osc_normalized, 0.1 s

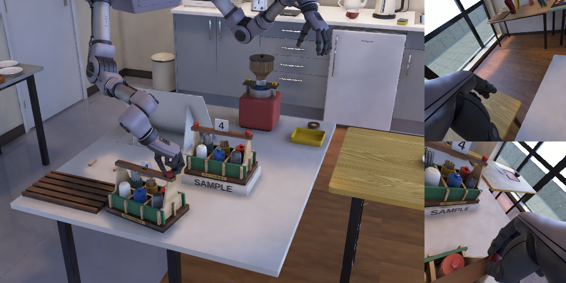R 514 -353 190, 1 -1 -100, 60 80 0, 12, tips 15 33 124, 21 57 124, 5 63 125, -12 43 55, -28 40 51. L 573 328 478, -9 -16 -98, -98 16 7, 96, tips 15 12 123, 26 -105 124, 5 -106 125, -16 -106 122, -40 -102 103. Base. Camera 1568 -1213 966, -63 64 -44, 71 70 -1

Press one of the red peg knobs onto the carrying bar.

[0.000, 0.001, -0.019, 0.000, 0.000, 0.000, 1.00, -0.011, -0.046, 0.026, -0.001, 0.021, 0.012, 0.000, 0.017, 0.005, 0.000, 0.000, 0.000, 0.000, 0.000, 0.000, 0.000, 0.000, 0.000, 0.000, 0.000, 0.000, -1.00, 0.000, 0.000, 0.000, 0.000, 0.000, 0.000, 0.000, 0.000, 0.000, 0.000, 0.000, 0.000, 0.000, 0.000, 0.000, 0.000, 0.000, 0.000]
